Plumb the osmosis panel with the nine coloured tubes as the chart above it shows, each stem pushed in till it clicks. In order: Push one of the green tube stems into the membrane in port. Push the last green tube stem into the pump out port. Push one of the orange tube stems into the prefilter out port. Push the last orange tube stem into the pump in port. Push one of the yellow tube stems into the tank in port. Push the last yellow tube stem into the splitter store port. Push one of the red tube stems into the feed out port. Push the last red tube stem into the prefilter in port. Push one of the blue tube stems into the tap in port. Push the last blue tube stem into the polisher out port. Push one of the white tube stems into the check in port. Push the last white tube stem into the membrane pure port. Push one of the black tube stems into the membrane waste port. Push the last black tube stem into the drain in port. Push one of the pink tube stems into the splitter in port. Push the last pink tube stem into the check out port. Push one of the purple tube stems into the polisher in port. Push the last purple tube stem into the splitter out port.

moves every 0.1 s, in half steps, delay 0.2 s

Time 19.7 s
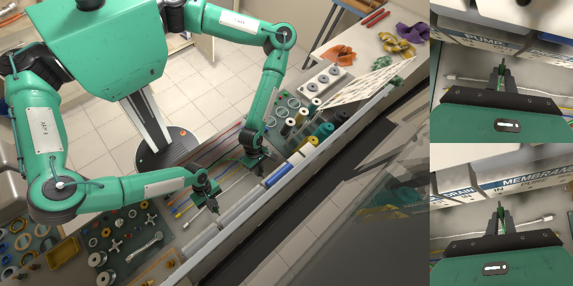C563 R498713280531585458420500440015e412612275 L549714320529589465423500436015e557621417

R503498487 L509496494500502498500
R507498488 L508496490
R507498488 L507498486
R504498493 L504496491
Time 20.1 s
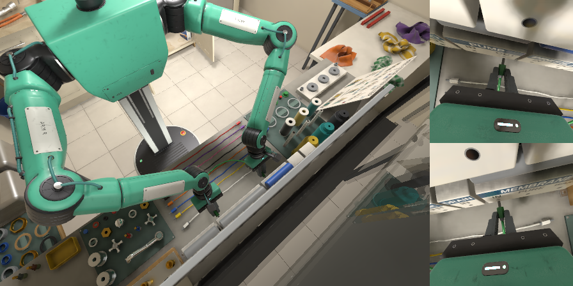C563 R499712276531586459420500440015e411611274 L551714319529589464422500437015e558620418

hold
R500498498
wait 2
R504498491 L504498491
R510498483 L510498483
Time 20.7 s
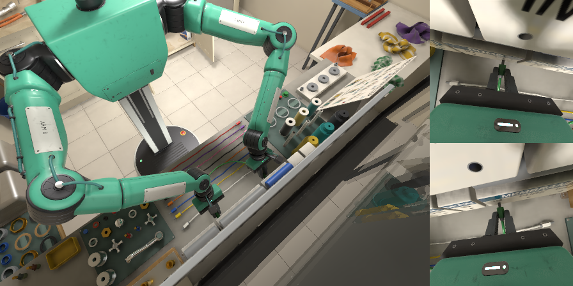C563 R500712275530586459420500440015e412611275 L553714317529589465422501437015e557620416

R515498478 L515498478
R515498478500500498500 L515498478
R515498478 L515498478
L509496485
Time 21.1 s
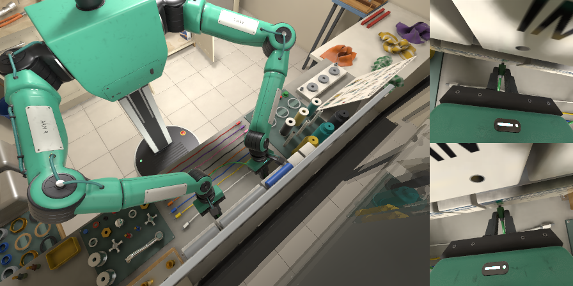C563 R501712274530586459420500440015e412612275 L554714316529589465422501437015e557620415

R506498490 L504496491496500499500
R501498496 L501498496
R500498498 L500496498
hold
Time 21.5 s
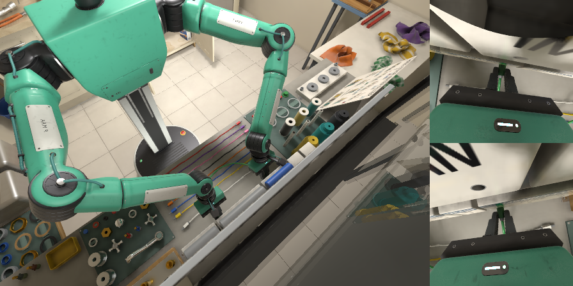C563 R502712273530586460420500440015e412612275 L554714315528590466422501437015e556620414

hold
R501498496498500499510 L501496496498500499510
R501498496498500499509 L501496496498500499509
hold
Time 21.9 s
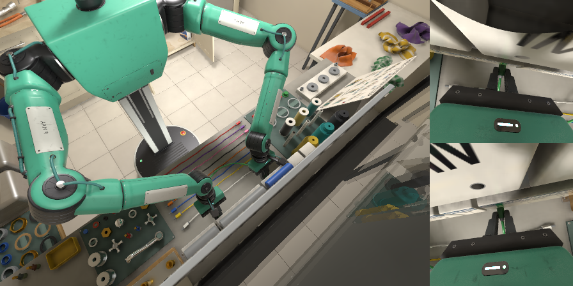C563 R502712273530586459420500440015e412612275 L554714315528589465422500437015e557620415

hold
R495496503 L495498503
hold
hold
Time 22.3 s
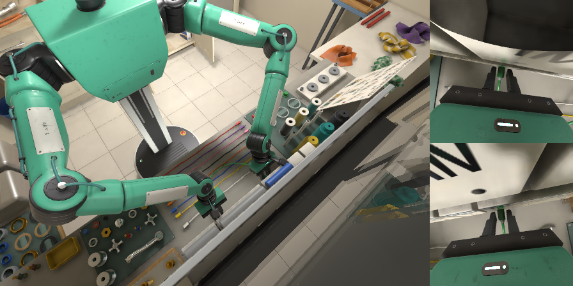C563 R502712272531586459420500440024e412612275 L555714314529589464422500437024e557620415

hold
L498498500
R497496503 L497494503
R490482511500502500500 L490482511500498500500
R483466521500504500500 L481468521500496500500
